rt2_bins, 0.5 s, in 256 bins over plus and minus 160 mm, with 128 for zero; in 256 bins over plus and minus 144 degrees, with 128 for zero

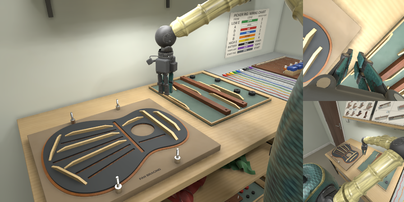R 715 -126 89, 0 0 -100, 23 -97 0, 16. Base. Camera 63 554 501, 66 -60 -45, -68 -73 -2

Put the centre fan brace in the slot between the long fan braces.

0 135 83 121 128 128 111 218 128 128 128
